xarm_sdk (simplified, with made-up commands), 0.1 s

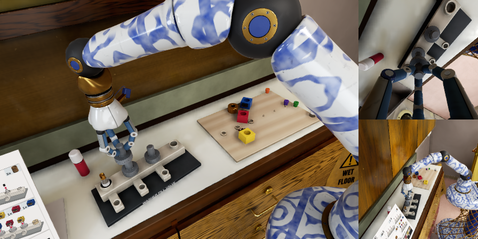R 613 152 155, 0 0 -100, -98 22 0, 16, tips 0 -15 146, 15 9 146, -14 8 146. Base. Camera 198 358 562, 53 -58 -62, -78 -61 -9
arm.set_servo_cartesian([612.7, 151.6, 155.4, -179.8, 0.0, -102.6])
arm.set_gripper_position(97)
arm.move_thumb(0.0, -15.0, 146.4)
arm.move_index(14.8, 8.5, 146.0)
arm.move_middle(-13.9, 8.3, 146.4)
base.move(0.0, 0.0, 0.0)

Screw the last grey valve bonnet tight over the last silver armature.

arm.set_servo_cartesian([629.7, 195.5, 152.4, -179.7, 0.1, -92.7])
arm.set_gripper_position(9)
arm.move_thumb(0.0, -4.8, 141.8)
arm.move_index(3.3, 1.3, 139.7)
arm.move_middle(0.6, 0.3, 138.7)
base.move(-0.1, 0.1, 0.0)
